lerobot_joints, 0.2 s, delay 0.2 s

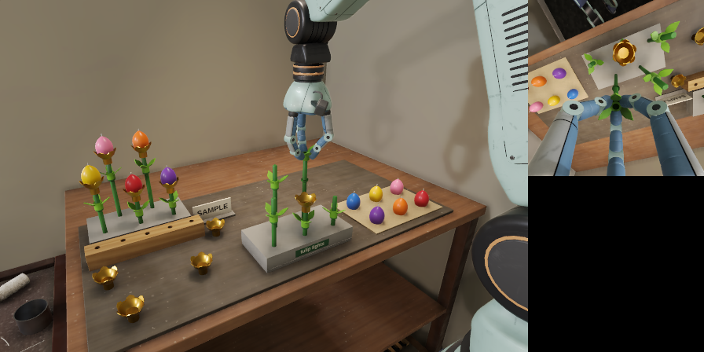R joints 24 4 106 4 62 -43, 376 -167 206, 0 0 -100, 96 30 0, 11, tips 0 -14 146, 12 7 146, -11 6 146. Torso joints 239. Base. Camera 31 407 452, 57 -71 -41, -79 -62 -2
{"j1.pos": 24.5, "j2.pos": 4.0, "j3.pos": 105.7, "j4.pos": 4.4, "j5.pos": 61.6, "j6.pos": -43.5, "grip.pos": 8, "thumb_x.pos": 0.0, "thumb_y.pos": -13.9, "thumb_z.pos": 145.8, "index_x.pos": 12.1, "index_y.pos": 6.5, "index_z.pos": 145.6, "middle_x.pos": -11.0, "middle_y.pos": 6.4, "middle_z.pos": 145.9, "t1.pos": 239.0, "forward.pos": 0.0, "left.pos": 0.0, "turn_left.pos": 0.0}

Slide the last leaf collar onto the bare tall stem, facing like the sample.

{"j1.pos": 24.1, "j2.pos": 6.6, "j3.pos": 109.4, "j4.pos": 4.6, "j5.pos": 55.1, "j6.pos": -43.6, "grip.pos": 0, "thumb_x.pos": 0.0, "thumb_y.pos": -2.6, "thumb_z.pos": 140.1, "index_x.pos": -1.1, "index_y.pos": -2.3, "index_z.pos": 137.6, "middle_x.pos": 3.9, "middle_y.pos": -2.3, "middle_z.pos": 136.7, "t1.pos": 239.0, "forward.pos": 0.0, "left.pos": 0.0, "turn_left.pos": 0.0}
